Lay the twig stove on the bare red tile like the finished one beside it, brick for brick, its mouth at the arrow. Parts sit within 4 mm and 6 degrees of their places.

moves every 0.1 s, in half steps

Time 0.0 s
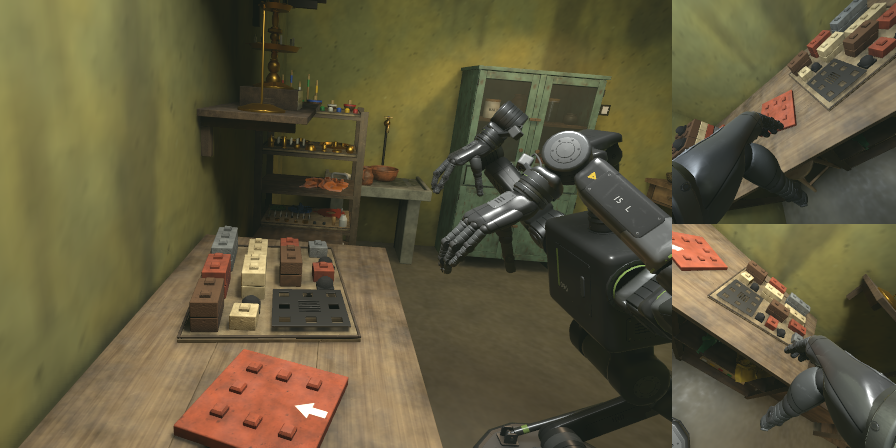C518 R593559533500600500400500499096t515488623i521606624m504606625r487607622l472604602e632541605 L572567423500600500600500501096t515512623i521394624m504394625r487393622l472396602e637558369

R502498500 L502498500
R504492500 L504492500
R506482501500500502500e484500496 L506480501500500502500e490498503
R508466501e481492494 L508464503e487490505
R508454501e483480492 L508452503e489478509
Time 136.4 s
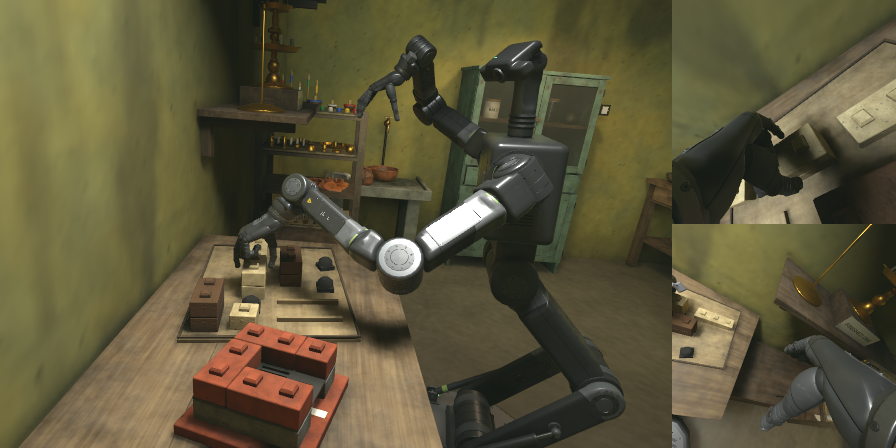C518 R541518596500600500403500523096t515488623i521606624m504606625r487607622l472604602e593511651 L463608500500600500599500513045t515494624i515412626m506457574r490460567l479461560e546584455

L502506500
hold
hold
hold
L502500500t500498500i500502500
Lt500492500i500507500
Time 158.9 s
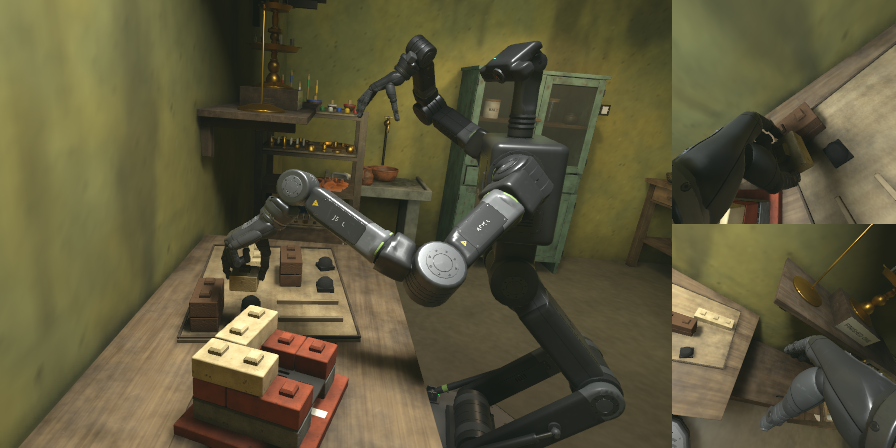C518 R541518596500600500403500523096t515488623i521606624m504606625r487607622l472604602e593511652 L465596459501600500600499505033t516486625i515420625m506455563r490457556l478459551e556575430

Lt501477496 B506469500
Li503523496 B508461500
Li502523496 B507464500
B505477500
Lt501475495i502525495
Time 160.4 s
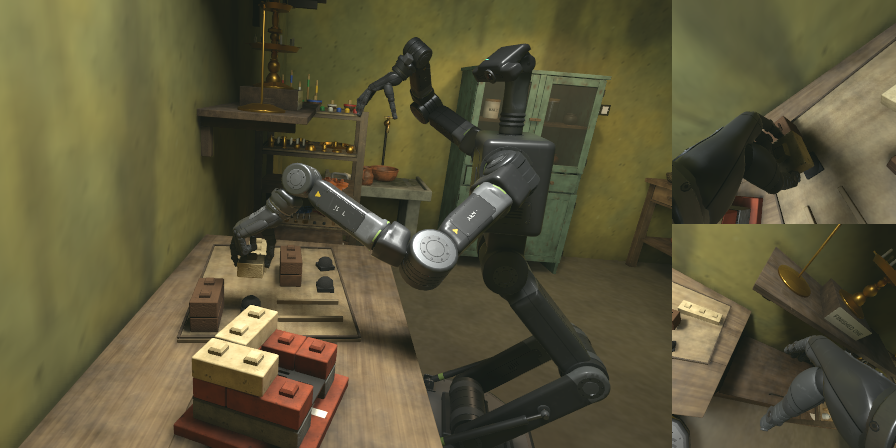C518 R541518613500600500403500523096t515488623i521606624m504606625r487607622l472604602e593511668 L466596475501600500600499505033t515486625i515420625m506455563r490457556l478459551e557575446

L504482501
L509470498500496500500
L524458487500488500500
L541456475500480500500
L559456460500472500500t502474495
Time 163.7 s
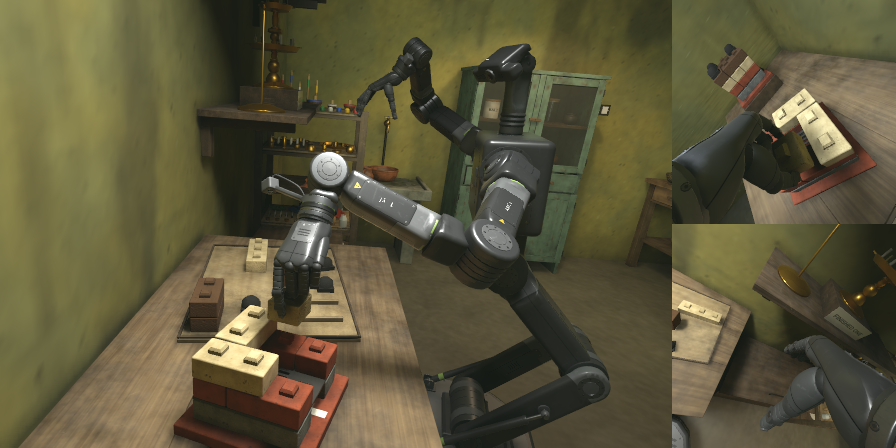C518 R541518613500600500403500523096t515488623i521606624m504606625r487607622l472604602e593512668 L493585413500600500531500595033t515486625i515420625m506455563r490457556l478459551e575563427

hold
hold
L500508500
L498522500501498502500
L498536500
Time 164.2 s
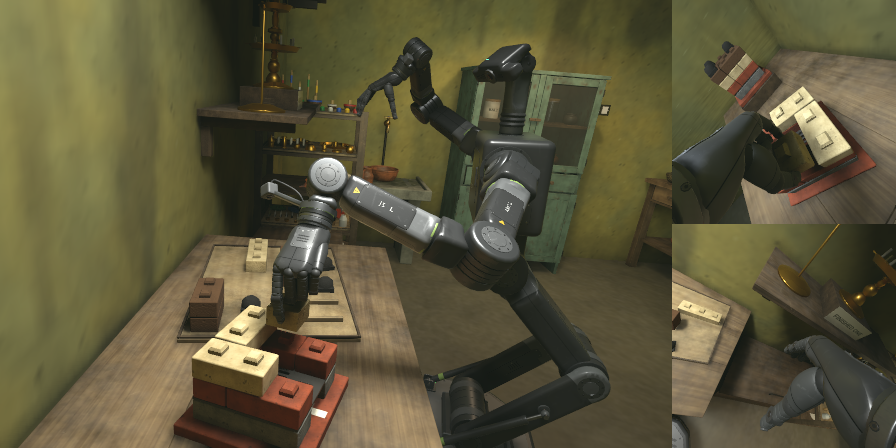C518 R541518613500600500403500523096t515488623i521606624m504606625r487607622l472604602e593512668 L492588412499600501530500595033t517486625i515420625m506455563r490457556l478459551e575564427

L498540501500500502500
L499536504
L499526504
L501516502
L501510502
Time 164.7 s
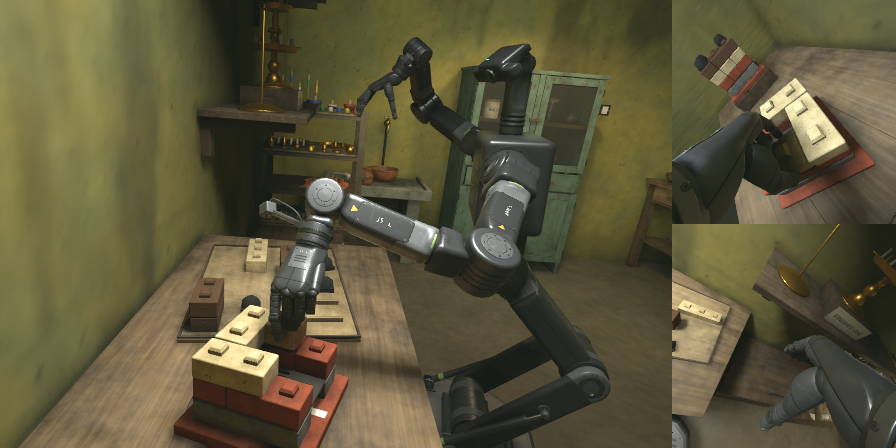C518 R541518613500600500403500523096t515488623i521606624m504606625r487607622l472604602e593512668 L492596413499600500531500595033t517486625i515420625m506455563r490457556l478459551e577567427

L501506502
L501504502
L502500500
Lt501473494i502526494
Li502527494
Lt501472494
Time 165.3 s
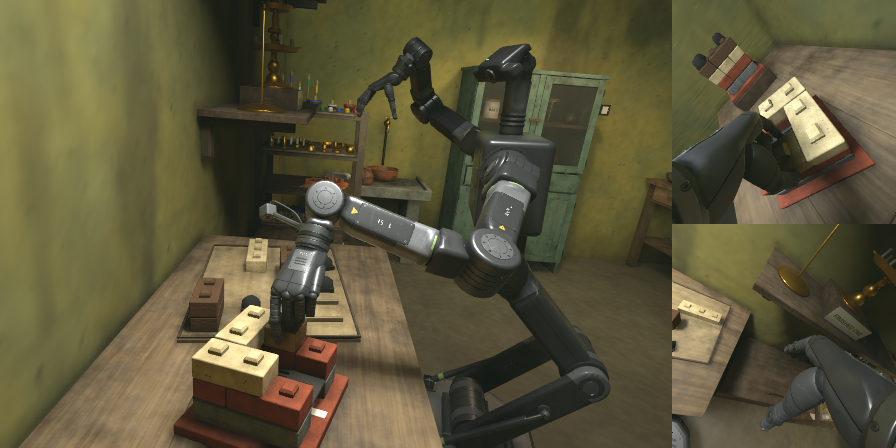C518 R541518613500600500403500523096t515488623i521606624m504606625r487607622l472604602e593511668 L492597413499600501531500595033t516486625i515420625m506455563r490457556l478459551e577567427

hold
Lt501486498i502514498
Lt501500500i501500500
L501498502t500501500i500499500
L501496502t500501500i500499500
L501492502t500502500i500499500
L501484502t500502500i500498500
L501470502t499508500i500492500m500501504r500500503l500500502
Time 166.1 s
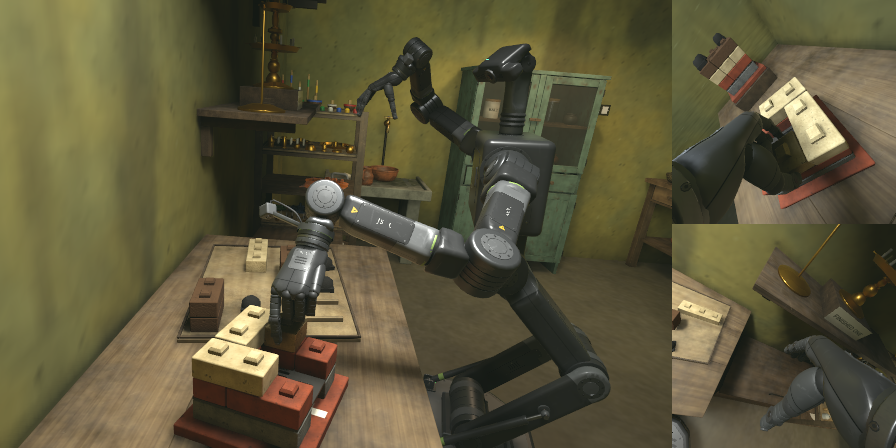C518 R541518613500600500403500523096t515488623i521606624m504606625r487607622l472604602e593511668 L492596413499600500531500595038t517489625i515417625m506455563r490457556l478459551e577567427

L501456502t499506500i500494500m500502507r500501504l500501503
L500448502i500497500m500502507r500503505l501502506
L502446500m500500506r500502505
L502452500t499500500m500499504r500500504l500500503
L502466500m500499503r500499503l500500502
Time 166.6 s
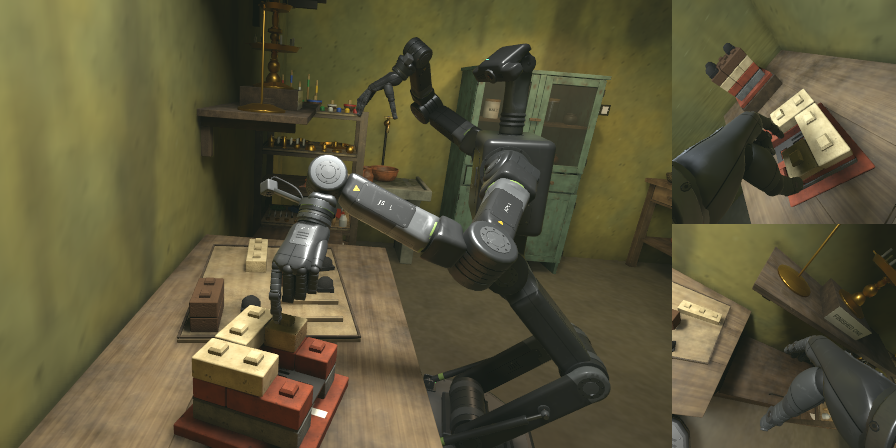C518 R541518613500600500403500523096t515488623i521606624m504606625r487607622l472604602e593511668 L492585413499600500531500595046t515495625i515411625m506457572r490459563l478461557e574564427

L501480502r500500502l500500502
L501490502
Lr500501501
hold
Lr500500501
B500501500
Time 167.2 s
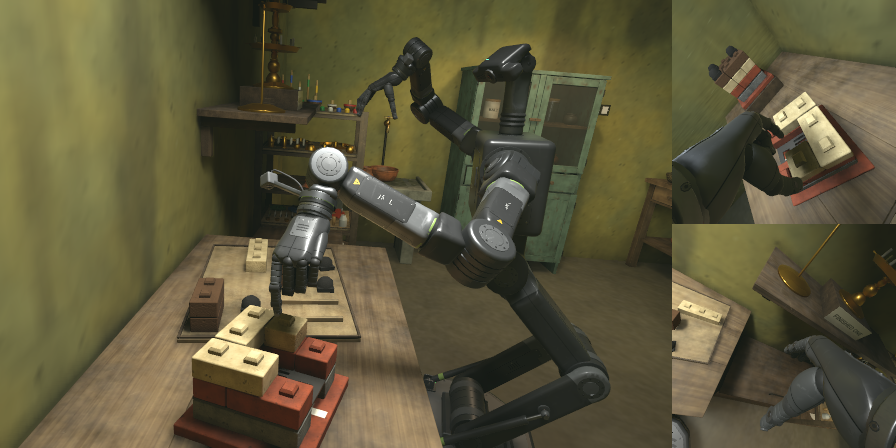C518 R541518613500600500403500523096t515488623i521606624m504606625r487607622l472604602e593511668 L492583413499600500531500595046t515495625i515411625m506457574r490460566l478461559e573563428

B498508500
B496521501
L501500494 B493533501
B492538501
B493533501
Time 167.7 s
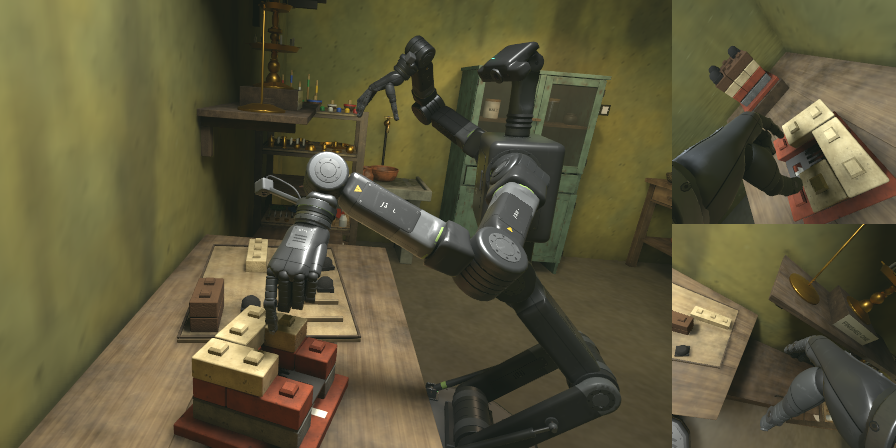C518 R541518597500600500403500523096t515488623i521606624m504606625r487607622l472604602e592511656 L492583397499600500531500595046t515495625i515411625m506457574r490460566l478461559e573563415

B496520501
hold
hold
hold
hold
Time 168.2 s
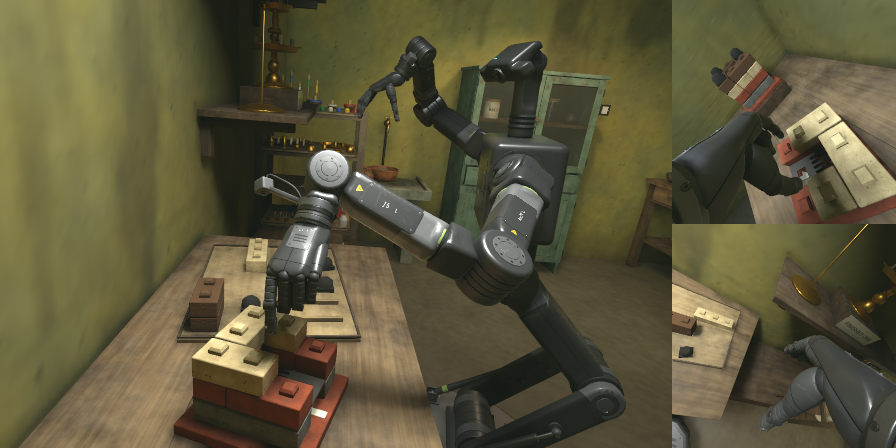C518 R541519598500600499403500523096t515488623i521606624m504606625r487607622l472604602e593512652 L492581397499600500531501595046t515495625i515411625m506456574r490460566l478461559e573563410

hold
hold
hold
hold
hold
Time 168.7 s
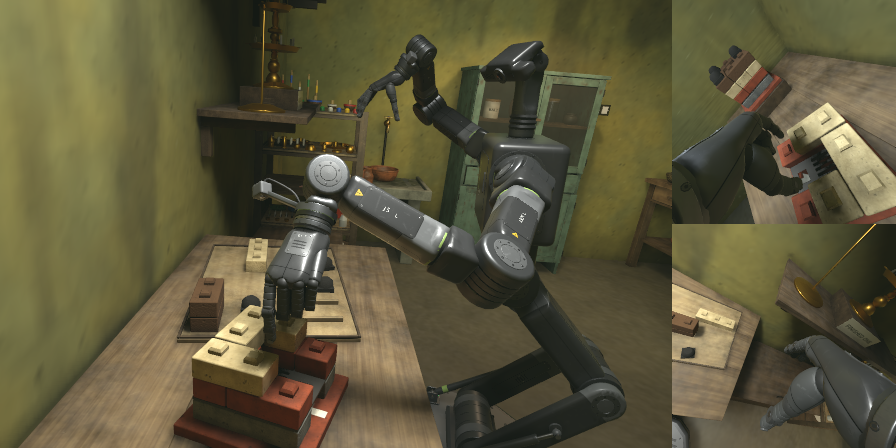C518 R541518595500600500403500523096t515488623i521606624m504606625r487607622l472604602e592511651 L492583395499600500530500595046t515495625i515411625m506456574r490460566l478461559e573563410

hold
hold
L499488504500502500500
L495476511500504500500
L484472531500512500500
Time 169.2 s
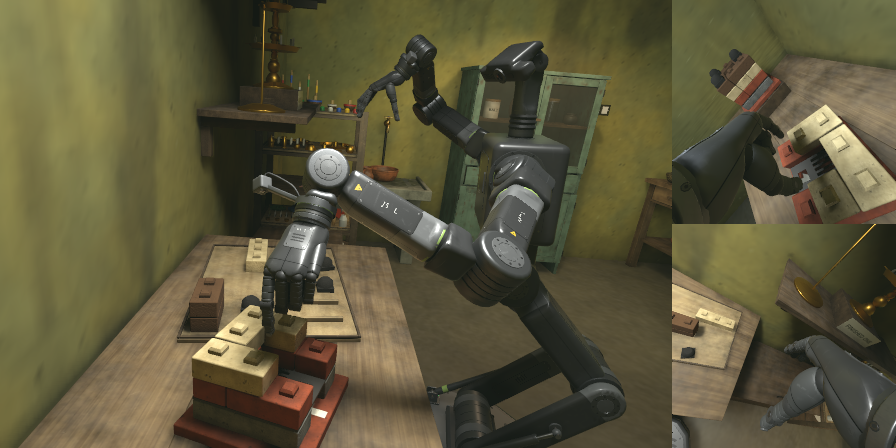C518 R541518595500600500403500523096t515488623i521606624m504606625r487607622l472604602e592511651 L491580396499600500532500595046t515495625i515411625m506456574r490460566l478461559e572563410

L475478554500522500500
L462486575500530500500
L454492588500536500500
L452500600500538500500
L452504608500540500500
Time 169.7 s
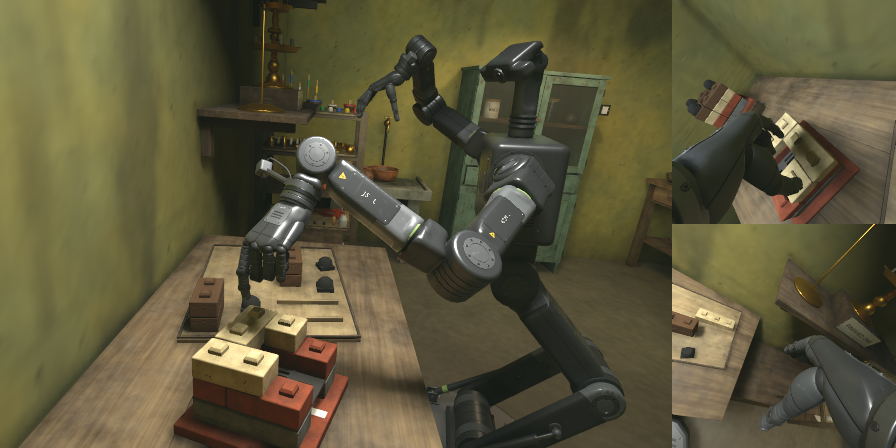C518 R541518595500600500403500523096t515488623i521606624m504606625r487607622l472604602e592511651 L480578417500600500558500582046t515495625i515411625m506456574r490460566l478461559e564565417

L453506610500538500500
L456508609500536500500
L460512610500534502500
L463514612500534502500
L465514613502532500500
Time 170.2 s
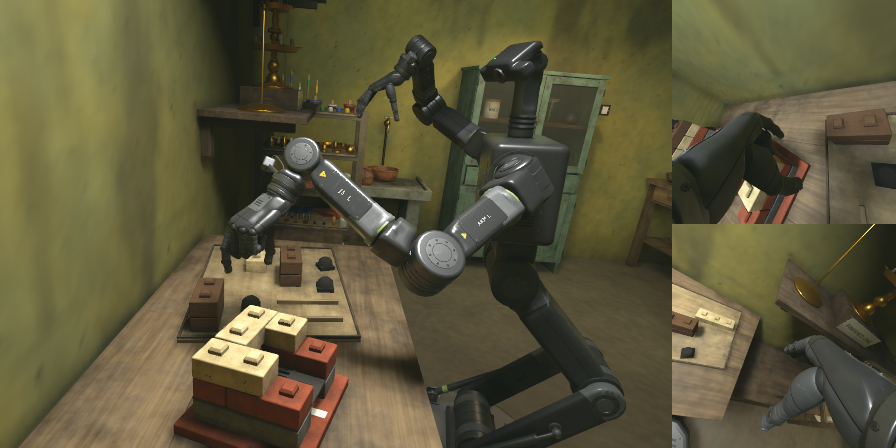C518 R540518595500600500403500523096t515488623i521606624m504606625r487607622l472604602e592511651 L469582444500600500580500560046t515495625i515411625m506456574r490460566l478461559e554570429

L467514613502532500500e466508547
L471516612500528500500
L475516613500528500500
L477518616500526500500
L479518614500524502500
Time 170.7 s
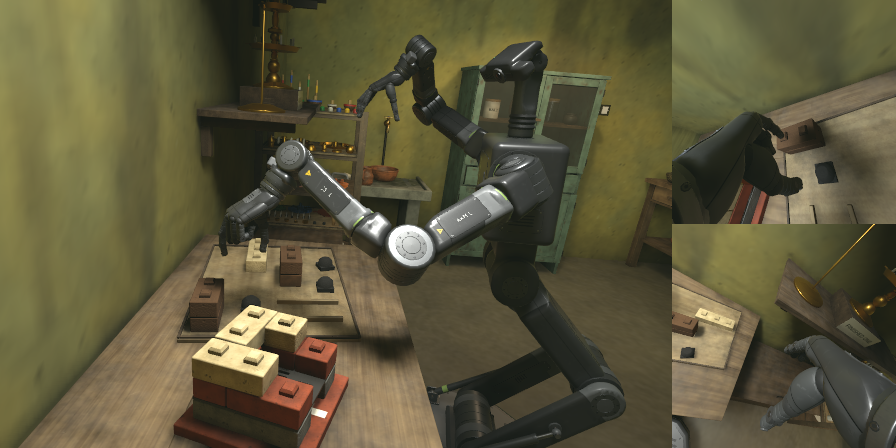C518 R540518595500600500403500523096t515488623i521606624m504606625r487607622l472604602e592511651 L461587473501600500592500538046t515495625i515411625m506456574r490460566l478461559e545572443

L480520617500522502500
L485522616502520500500
L487522616502518500500
L491524615500516500500
L493524616500514502500
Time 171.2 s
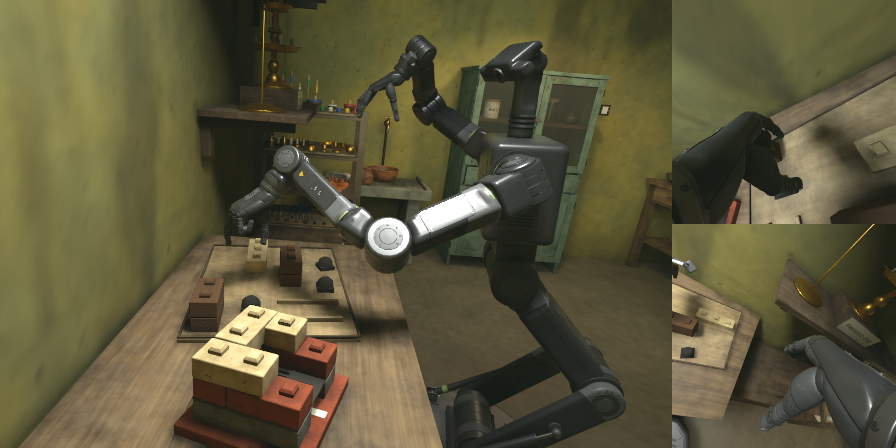C518 R541518595500600500403500523096t515488623i521606624m504606625r487607622l472604602e592511651 L457593502501600500597500523046t515495625i515411625m506456574r490460566l478461559e539575460

L495522614500514502500e483498570
L497526615500512500500e487496573
L500526613502510500500e490496578
L504528612502508500500e495498581
L506528606500506502500e498496578
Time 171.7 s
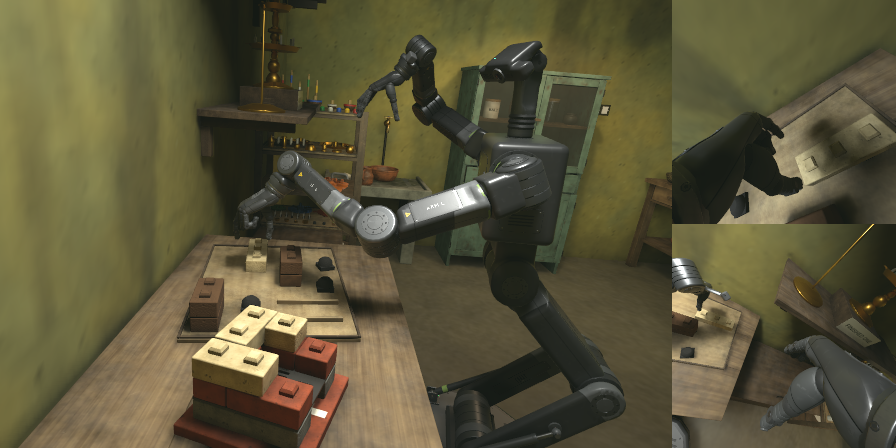C518 R541518596500600500403500523096t515488623i521606624m504606625r487607622l472604602e592511651 L457600531501600500599499514046t515495625i515411625m506456574r490460566l478461559e536574479

L505526590500504502500e502494570
L507524574e505496559
L507520549502502500500
L505518530
L502510511
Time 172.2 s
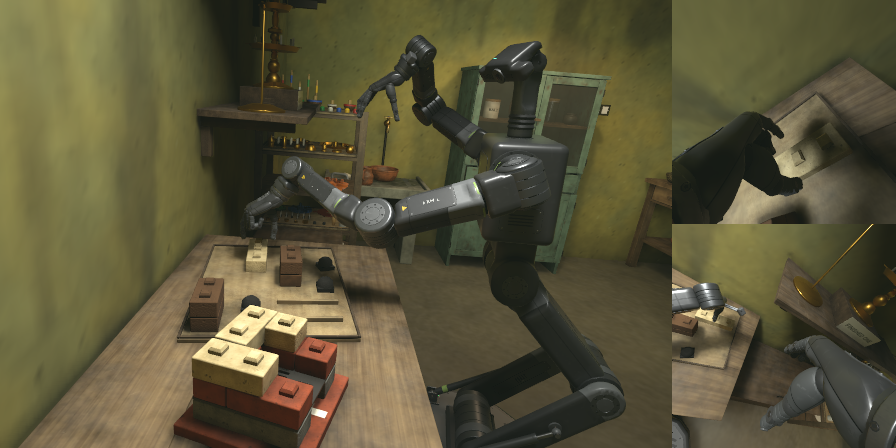C518 R541518596500600500403500523096t515488623i521606624m504606625r487607622l472604602e592511651 L458606546500600500599500512046t515495625i515411625m506456574r490460566l478461559e536573492

hold
hold
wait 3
L501498494
hold
L501498494
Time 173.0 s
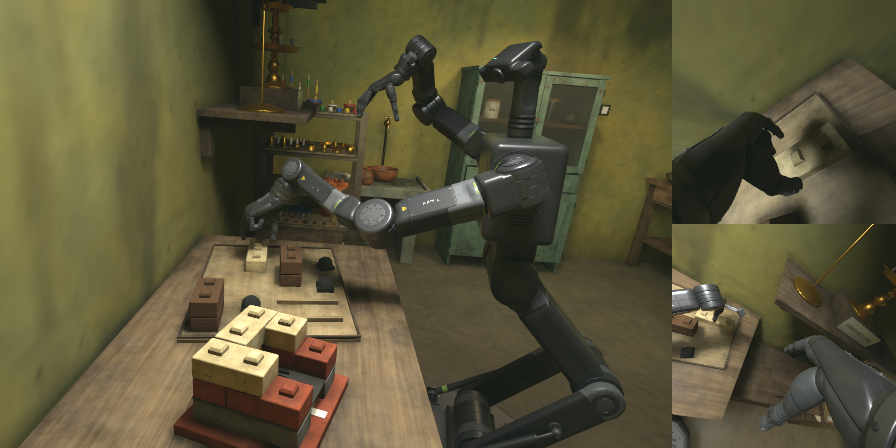C518 R541518596500600500403500523096t515488623i521606624m504606625r487607622l472604602e592511651 L458607546500600500599500512046t515495625i515411625m506456574r490460566l478461559e537574492

hold
hold
hold
L500514498
L499532498
L499544498
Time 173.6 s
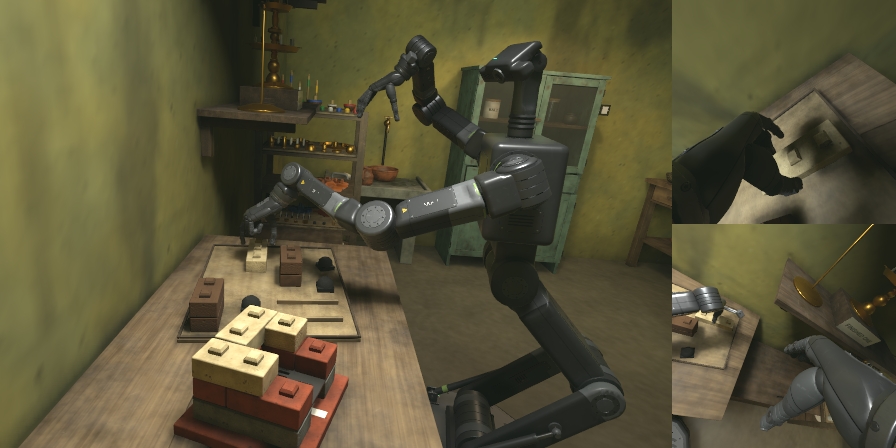C518 R541518596500600500403500523096t515488623i521606624m504606625r487607622l472604602e592511651 L457611546500600500599500512046t515495625i515411625m506456574r490460566l478461559e537575493

L500542498
L502534499
L502524499
L500514498
L500506498
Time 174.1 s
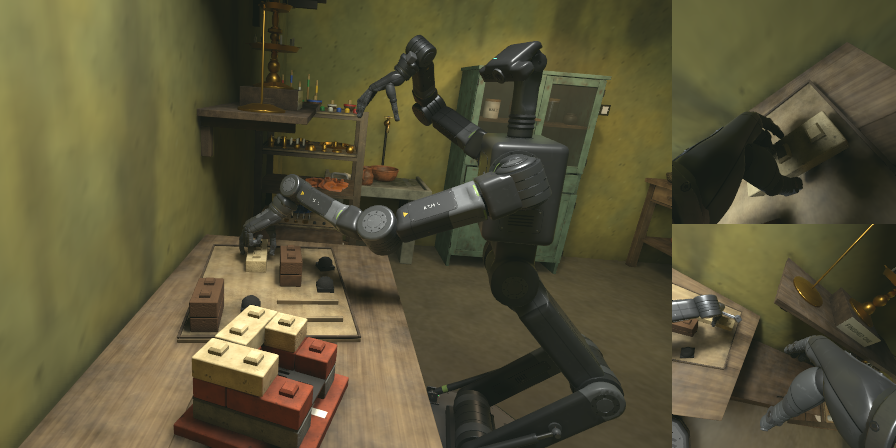C518 R541518596500600500403500523096t515488623i521606624m504606625r487607622l472604602e592511651 L457618546500600500599500512046t515495625i515411625m506456574r490460566l478461559e539578493

hold
L502498499
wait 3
Lt500496500i500505500
L500500498t500490500i500511500
Lt500490500i500511500
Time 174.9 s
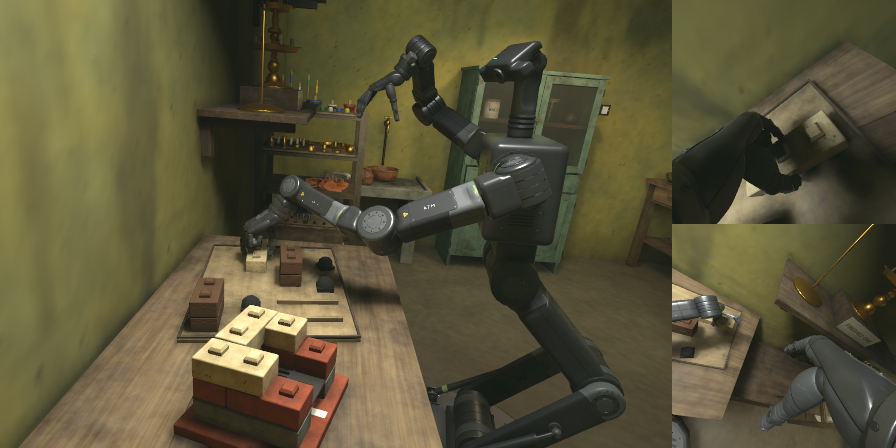C518 R541518596500600500403500523096t515488623i521606624m504606625r487607622l472604602e592511651 L457619546500600500599500512036t515489625i515419625m506456574r490460566l478461559e539578493

L502500499t500492500i500505500
Li501508499
Lt502476496i503526495m500500498r500500497l501500498
L500494498t504460488i506542486m500500497
L502490499t504455485i506546483m500500497r500500497l501500497
L503480497m500500497r500500497
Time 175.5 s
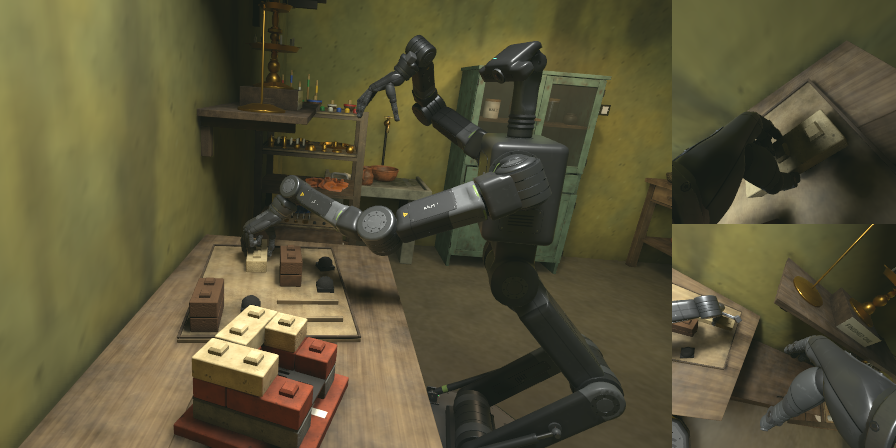C518 R540518596500600500403500523096t515488623i521606624m504606625r487607622l472604602e592511651 L457619546500600500599500512032t515486625i513421625m506456571r490460563l479461557e539578493

L501466494t503461488i507541486m500500497r500500497l501500498
L503446486t502468492i503535490m500500497r500500497l500500498
L508432473500502502500t502476495i501528494m500500497r500500497l500500498
L516418450500504500500t502482497i501521496m500500497l500500498
L521418429500506500500t502487498i502516498m500500497r500499497l500499498e490492428
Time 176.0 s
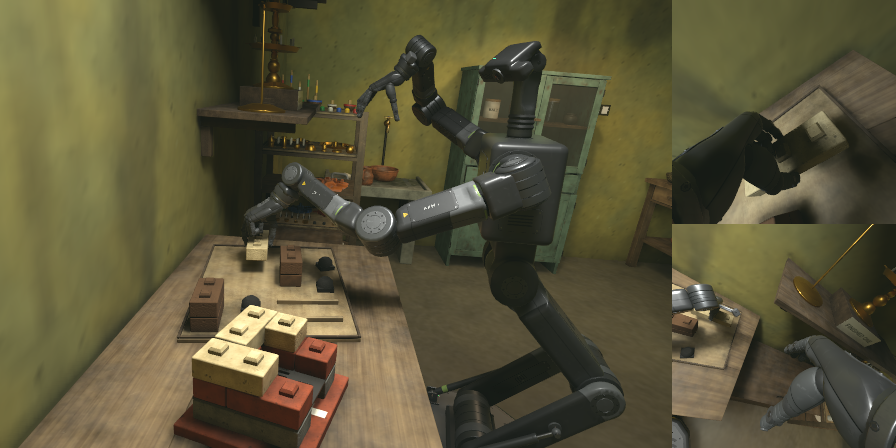C518 R541518596500600500403500523096t515488623i521606624m504606625r487607622l472604602e592511651 L459607541500600500599500511033t515487625i514421625m507456566r490460559l479460554e537577487

L525424411500508500500t501490499i502513499m500500497l500499498e496496413
L529434402500508500500t500488499m500499498e503498408
L530444398500508498500t501482498i502519497r499498499l500499499e510500408
L533450395500508498500t501473495i502526494e515500409
L534456393500508498500t502472495e522500407
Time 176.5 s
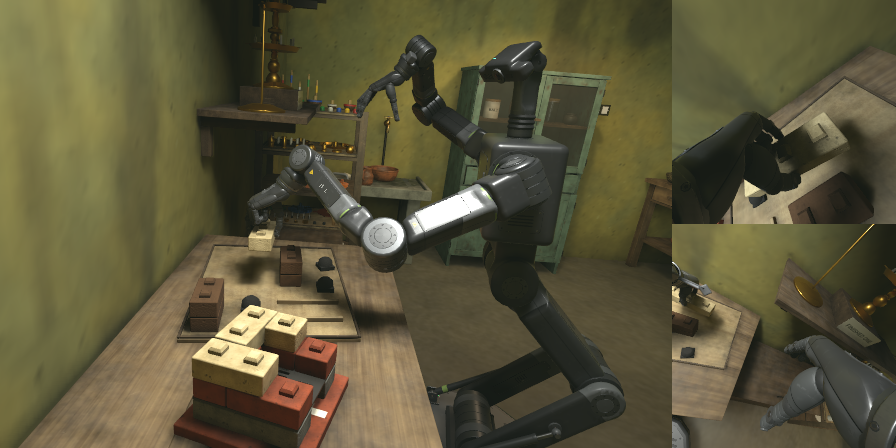C518 R541518595500600500403500523096t515488623i521606624m504606625r487607622l472604602e592511651 L466592517500600500600500504034t515488625i515422626m507455563r490458556l478459551e539577464

L532456392500508500500i503526494e526494408
L532462390500510500500t501474495i503525494
L534466391500510498500t501476496i503524495r500499499
L535470389499510498500t501477496i502523495
L535470389498508500500i503522495
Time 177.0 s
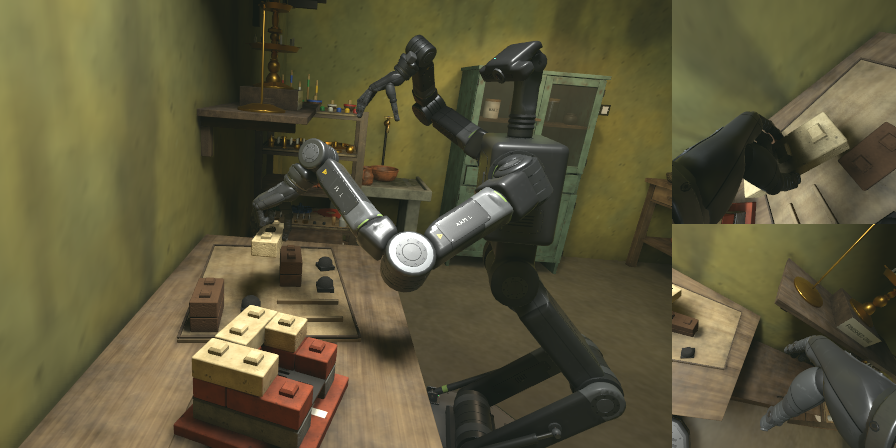C518 R540518595500600500403500523096t515488623i521606624m504606625r487607622l472604602e592511651 L474584489500600500600500496034t515488625i514422626m507455563r490457556l478459551e547576441

L534472391500508500500t501478496
L534474391500508500500m500499499
L535476389500510500500
L535478389500510500500t501474496i502523495
L535480389500510498500
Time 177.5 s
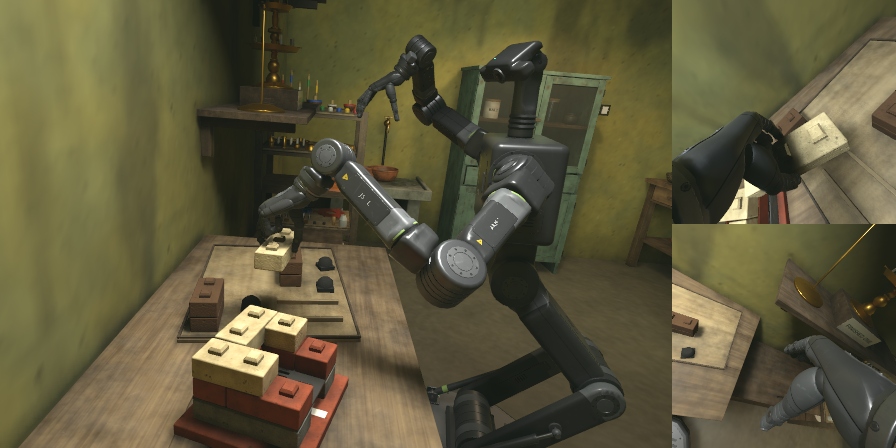C518 R540518595500600500403500523096t515488623i521606624m504606625r487607622l472604602e592511651 L482580461499600500599501488035t515488624i515422625m506454562r490457556l478459551e563571420

L535482389500508498500
L534486391500508500500
L534488391498508500500t501476496
L536488391498508500500
L537488389500510500500
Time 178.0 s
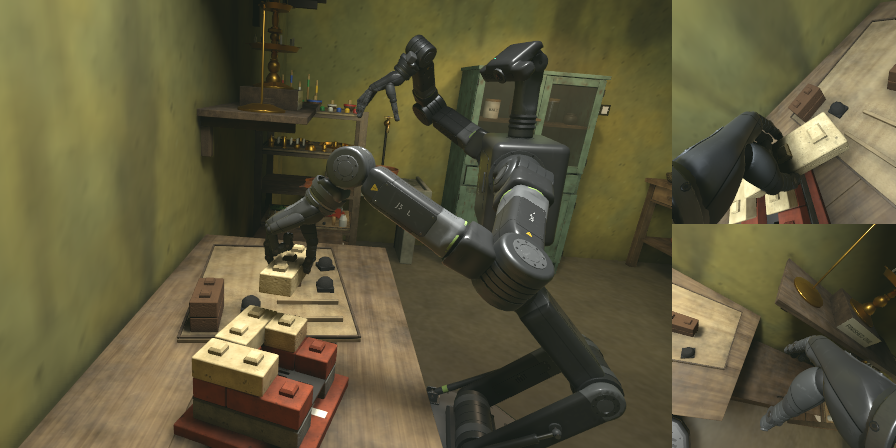C518 R540518595500600500403500523096t515488623i521606624m504606625r487607622l472604602e592512651 L490578432500600500598500480035t515488625i514422625m506454562r490457556l478459551e581561406

L535490389500510500500t501477496i503522495
L535494389500508500500
L534500393500508500500
L532506399498508500500
L529512412498508500500
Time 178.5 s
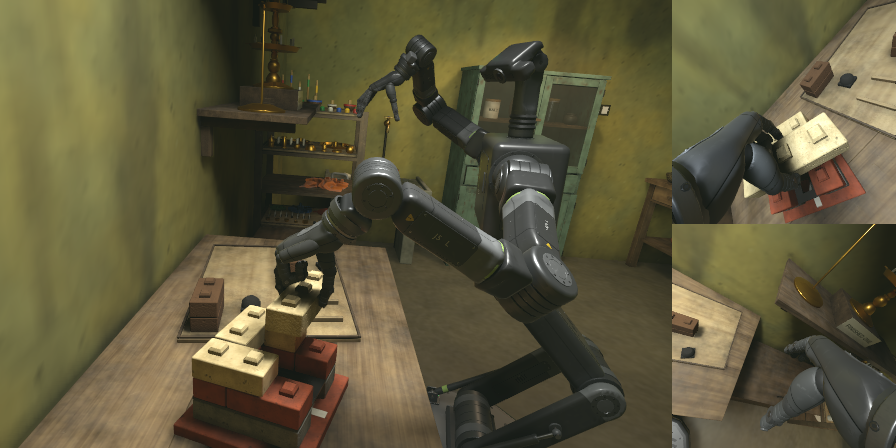C518 R541518595500600500403500523096t515488623i521606624m504606625r487607622l472604602e592512651 L498579405500600500596500472035t515488625i514422625m506454562r490457556l478459551e588566405

L522518431
L516520457
L510518476498502500500
L504510493
L502500500
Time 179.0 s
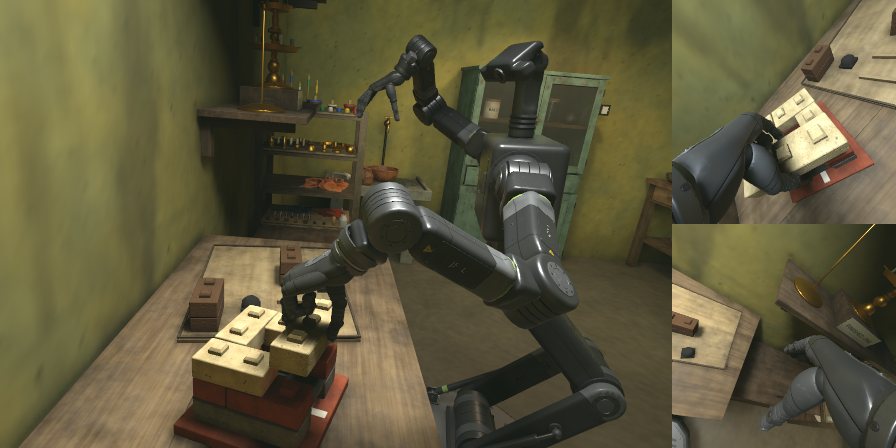C518 R541518595500600500403500523096t515488623i521606624m504606625r487607622l472604602e592512651 L502585393500600500595500469035t515488625i514423625m506454562r490457556l478459551e590569405

hold
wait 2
L501492502
L501492504
L501490506
hold
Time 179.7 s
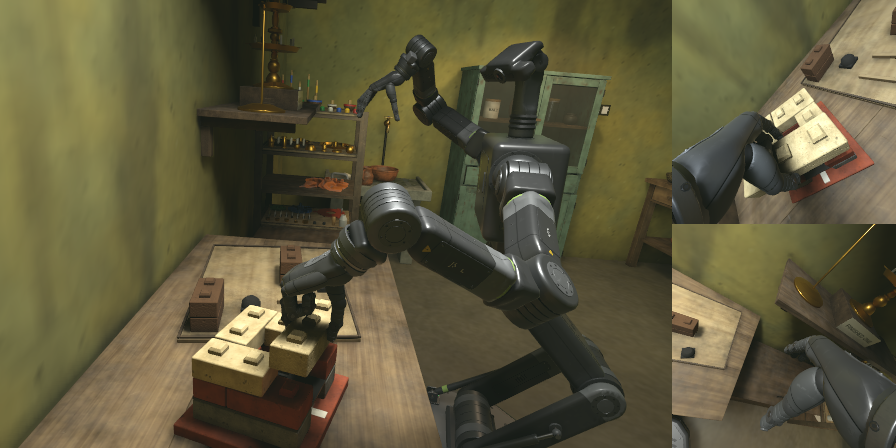C518 R541518595500600500403500523096t515488623i521606624m504606625r487607622l472604602e592512651 L502585394500600500595500469035t515488625i514423625m506454562r490457556l478459551e590569405

hold
hold
L500500502508500500500
L498506501515502497500
L498512501515502495500
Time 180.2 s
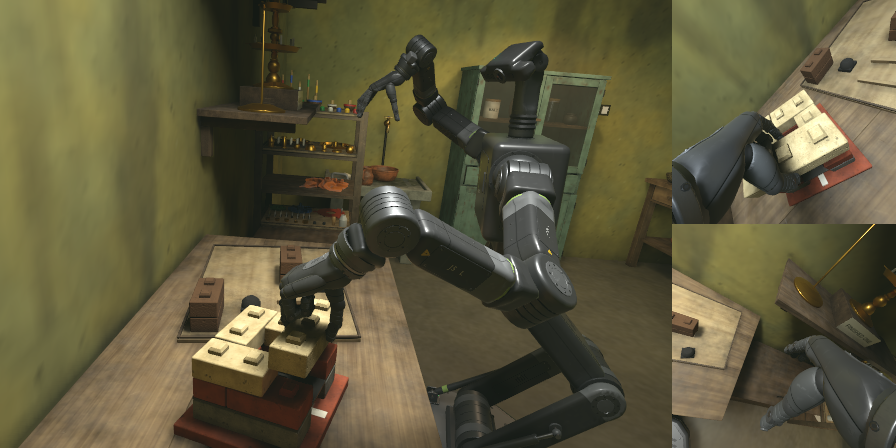C518 R541518595500600500403500523096t515488623i521606624m504606625r487607622l472604602e592512651 L501586394501600505595500469035t515488625i514423625m506454562r490457556l478459551e589569406

L500512502511500496500
L499524504
L497532505
L499532504
L500524502
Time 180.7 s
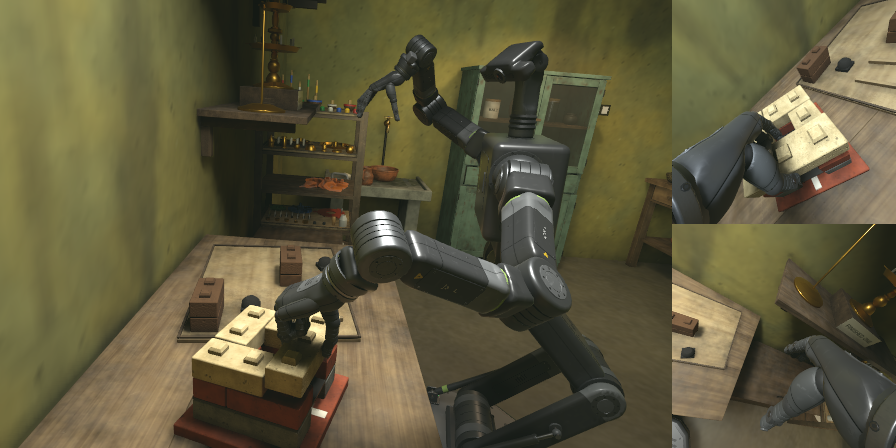C518 R541518595500600500403500523096t515488623i521606624m504606625r487607622l472604602e592512651 L500594395503599510595500469035t514488625i514422625m506454562r490457556l478459551e588571407

L501514502
L501508502
L501502502
L501502502
L501498502
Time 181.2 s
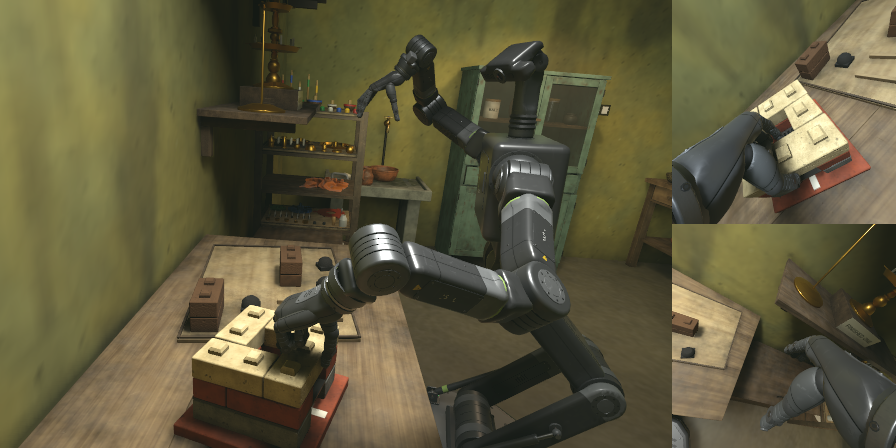C518 R541518595500600500403500523096t515488623i521606624m504606625r487607622l472604602e592512651 L500597395502600509595501469035t514488624i514423625m506454562r490457556l478459551e589573407

hold
Lt502474496i503523495
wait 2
L501500502t501487499i502512499
L501498502t500501500i500501500
Li500499500
L501494502t500501500i500499500
L501486502t500502500i500498500
L501474504t500502500i500498500
L501458515t501507500i501491500m500501504r500502504l500501502
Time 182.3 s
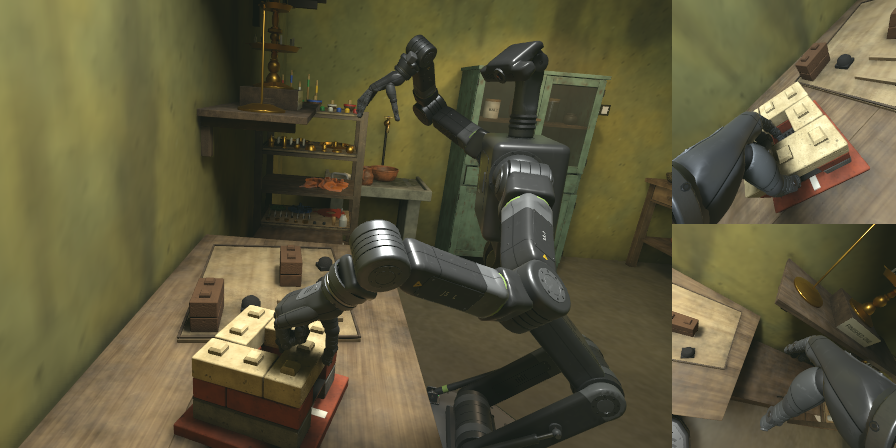C518 R541518595500600500403500523096t515488623i521606624m504606625r487607622l472604602e592512651 L500595395503600510595501469040t514492625i514419626m506454562r490457556l478459551e588572407

L496446532500498500500t501504500i501493500m500501506r500501503l501502505
L492446560498494501500t501502500m500500506r500502507l500501504
L490456586498492501500m500500506
L490470604498490500500t500499500m500501505r500500503l500500502
L488478612498490500500t500499500m500501504r500500502e498498500
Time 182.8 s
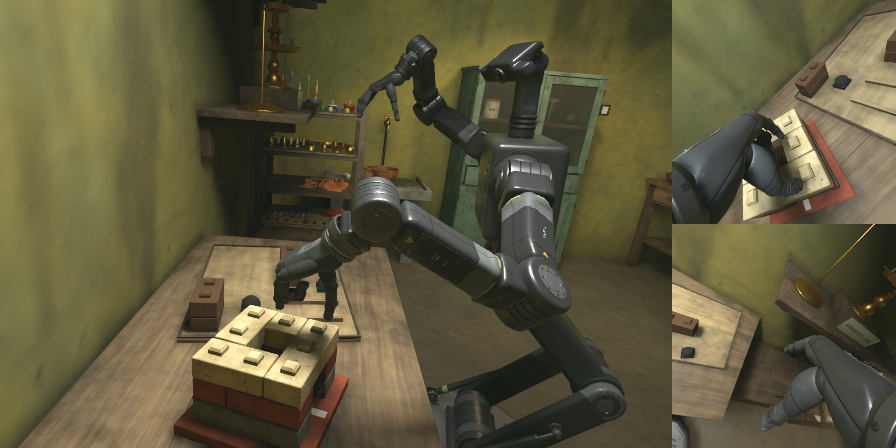C518 R541518595500600500403500523096t515488623i521606624m504606625r487607622l472604602e592512651 L498584411502600508596500474046t515495625i515412626m506456572r490459563l478460556e588571407

L487486616498488500500r500500502l501500502e494492499
L486490618498488501500
L486494618500488502500m500500501r500500502l500500502
L487498616500490502500l500500501
L486502618500488500500
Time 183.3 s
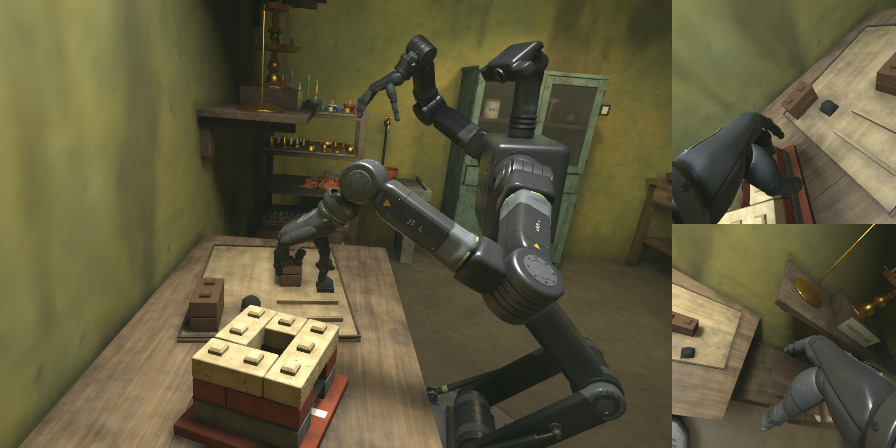C518 R541518595500600500403500523096t515488623i521606624m504606625r487607622l472604602e592511651 L494583440501600506599500483046t515495625i515412626m506456574r490459566l478460559e584567407

L484506618498488500500l501501501e442512529
L484508618498488500500e431534547
L486510618498490501500e426544561
L486510618498490501500
L486512618498490501500
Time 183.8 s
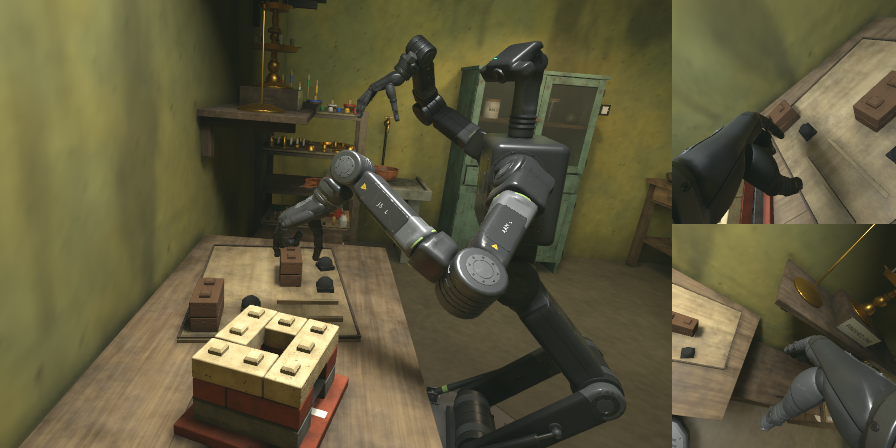C518 R541518595500600500403500523096t515488623i521606624m504606625r487607622l472604602e592512651 L490585469500600504600500493046t515495625i515412626m506456574r490459566l479461560e566574419

L487512616498488500500
L489514617498488500500
L489518615498488500500
L487520614498490501500
L488522610498490501500
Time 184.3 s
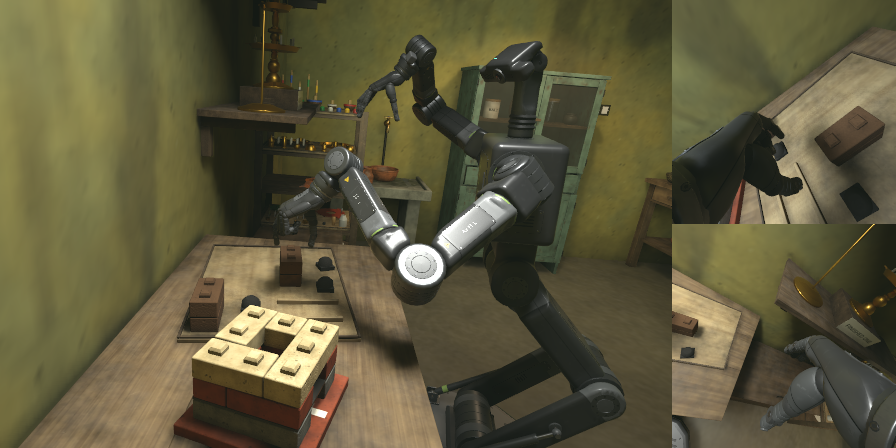C518 R540518595500600500403500523096t515488623i521606624m504606625r487607622l472604602e592511651 L487590498500600502600500503046t515495625i515412626m506456574r490459566l479461560e550581442

L490522604498490501500
L491522590498492500500
L494522570500494500500
L497520549500494500500
L499518529
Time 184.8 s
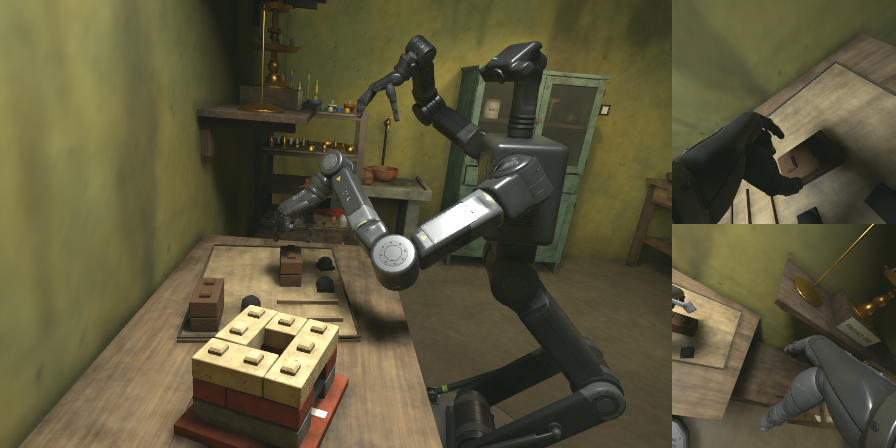C518 R541518596500600500403500523096t515488623i521606624m504606625r487607622l472604602e592511651 L484596519500600500599500510046t515495625i515412626m506456574r490459566l479461560e544584461

L499510512
hold
hold
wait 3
L501498496
hold
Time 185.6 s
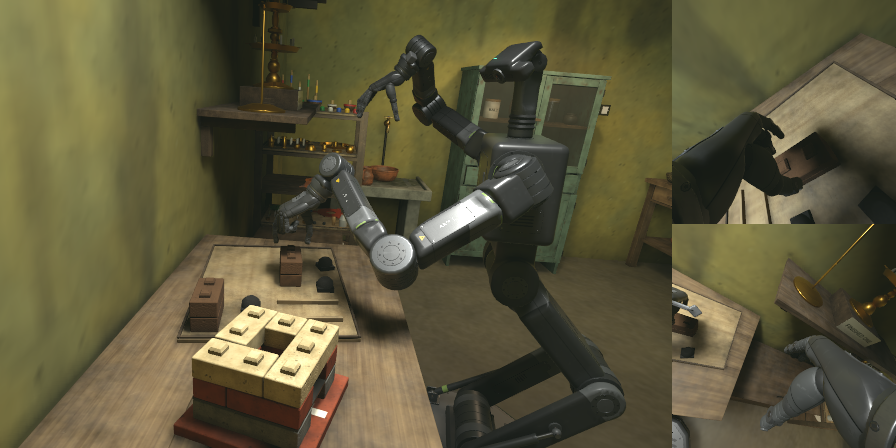C518 R541518596500600500403500523096t515488623i521606624m504606625r487607622l472604602e592511651 L484598521500600500599500511046t515495625i515412626m506456574r490459566l479461560e544585462

hold
L502498499
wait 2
L502514499
L500532498500498500500
L500544498
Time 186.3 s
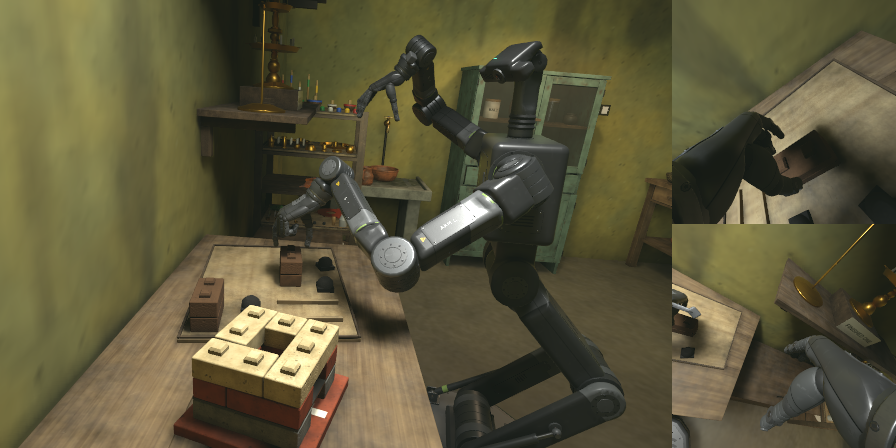C518 R541518596500600500403500523096t515488623i521606624m504606625r487607622l472604602e592511651 L484601520500600500599500511046t515495625i515412626m506456574r490459566l479461560e545586461

L500542498
L502536499
L502524499
L502514499e504500493
L502506499
